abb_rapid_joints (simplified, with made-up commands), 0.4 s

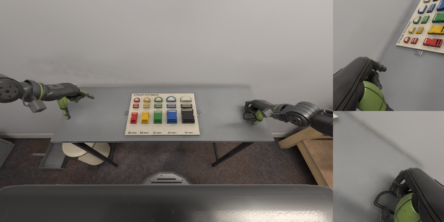R joints 68 85 -101 107 59 -22 38, 420 -395 8, 1 14 -99, 100 7 2, 22, tips 16 21 107, 17 71 108, 6 44 67, -10 40 59, -21 40 54. L joints 11 91 -23 117 91 -42 -9, 400 351 122, -1 0 -100, -83 55 0, 72, tips 15 12 123, 15 -106 124, 6 -43 74, -10 -40 66, -21 -40 60. Torso joints 415. Base. Head 0 57. Camera 90 -1 571, 54 0 -84, 0 -100 0
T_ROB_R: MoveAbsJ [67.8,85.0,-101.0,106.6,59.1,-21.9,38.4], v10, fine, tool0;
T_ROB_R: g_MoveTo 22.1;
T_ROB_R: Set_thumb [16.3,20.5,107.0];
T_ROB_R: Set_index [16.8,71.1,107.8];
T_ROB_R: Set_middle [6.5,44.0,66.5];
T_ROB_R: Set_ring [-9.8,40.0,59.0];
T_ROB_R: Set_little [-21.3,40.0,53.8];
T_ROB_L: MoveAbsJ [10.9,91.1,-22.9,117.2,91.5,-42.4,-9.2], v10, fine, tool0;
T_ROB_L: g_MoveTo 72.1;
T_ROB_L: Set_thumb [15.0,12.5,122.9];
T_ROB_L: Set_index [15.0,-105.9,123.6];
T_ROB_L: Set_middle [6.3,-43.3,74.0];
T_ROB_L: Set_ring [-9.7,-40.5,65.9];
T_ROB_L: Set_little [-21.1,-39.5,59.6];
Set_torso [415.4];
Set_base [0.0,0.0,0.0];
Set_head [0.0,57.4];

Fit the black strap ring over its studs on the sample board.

T_ROB_R: MoveAbsJ [74.3,78.0,-102.0,113.2,47.9,-33.8,56.4], v200, fine, tool0;
T_ROB_R: g_MoveTo 7.3;
T_ROB_R: Set_thumb [16.2,23.6,105.9];
T_ROB_R: Set_index [17.0,66.0,106.6];
T_ROB_R: Set_middle [6.5,44.0,65.5];
T_ROB_R: Set_ring [-9.8,41.1,58.0];
T_ROB_R: Set_little [-21.1,40.8,52.2];
T_ROB_L: MoveAbsJ [10.9,91.2,-23.0,117.4,91.0,-42.4,-8.9], v10, fine, tool0;
T_ROB_L: g_MoveTo 71.4;
T_ROB_L: Set_thumb [15.1,12.1,122.8];
T_ROB_L: Set_index [15.0,-105.8,123.6];
T_ROB_L: Set_middle [6.3,-43.3,74.2];
T_ROB_L: Set_ring [-9.7,-40.2,64.9];
T_ROB_L: Set_little [-21.4,-39.9,59.2];
Set_base [-0.1,0.0,0.0];
